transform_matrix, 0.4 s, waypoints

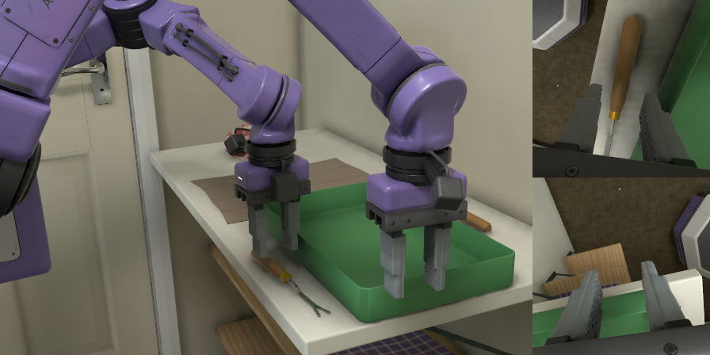R 488 -337 89, 0 0 -100, -99 15 0, 39. L 438 -83 49, 0 0 -100, 100 1 0, 38. Base. Camera 78 -861 426, 39 87 -31, 90 -43 -5
right matrix: -0.149 -0.989 0.001 0.488 -0.989 0.149 -0.001 -0.337 0.001 -0.001 -1.000 0.089; gripper: 0.039
left matrix: -0.011 1.000 -0.005 0.438 1.000 0.011 0.005 -0.083 0.005 -0.005 -1.000 0.049; gripper: 0.038
base: 0.000 0.000 0.000

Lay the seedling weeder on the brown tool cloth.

right matrix: -0.149 -0.989 0.001 0.488 -0.989 0.149 0.000 -0.337 0.000 -0.001 -1.000 0.089
left matrix: -0.002 1.000 -0.001 0.437 1.000 0.002 -0.001 -0.074 -0.001 -0.001 -1.000 0.032
